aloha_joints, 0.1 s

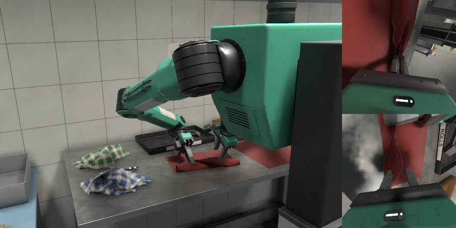R joints 67 31 -110 127 29 -88 22, 417 -96 65, 44 -5 -89, 89 -9 45, 40. L joints 69 8 -108 64 120 -96 -42, 450 23 29, -78 8 -62, -61 6 79, 4. Torso joints 781. Base. Camera -508 642 567, 85 -46 -27, -48 -87 -3
[1.204, 0.136, -1.890, 1.112, 2.094, -1.676, -0.739, 0.04, 1.164, 0.543, -1.916, 2.222, 0.508, -1.543, 0.386, 0.36, 0.781, 0.000, 0.000, 0.000]

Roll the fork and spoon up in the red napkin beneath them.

[1.200, 0.125, -1.891, 1.085, 2.090, -1.683, -0.751, 0.05, 1.164, 0.543, -1.916, 2.222, 0.508, -1.544, 0.386, 0.37, 0.781, 0.000, 0.000, 0.000]
